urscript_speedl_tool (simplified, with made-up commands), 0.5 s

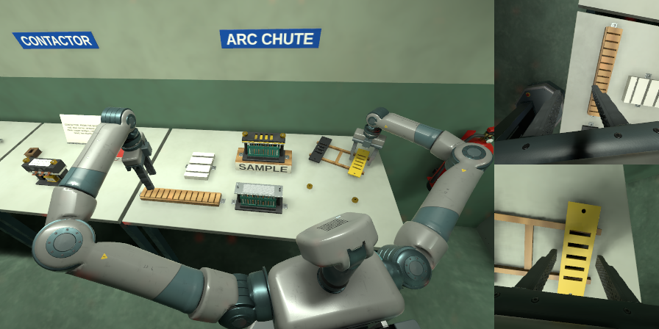R 516 891 835, 0 100 0, 85 0 -52, 76. L -381 645 549, 0 100 0, -17 0 98, 60. Base. Camera 923, -4 73 68, 100 6 0

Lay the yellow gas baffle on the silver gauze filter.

right: speedl(in_tool([0.000, 0.000, 0.010, 0.00, 0.00, 0.00]), a=5)
right: rq_move(103)
left: speedl(in_tool([0.000, 0.000, 0.000, 0.00, 0.00, 0.00]), a=5)
left: rq_move(136)
set_base([0.000, 0.000, 0.000])
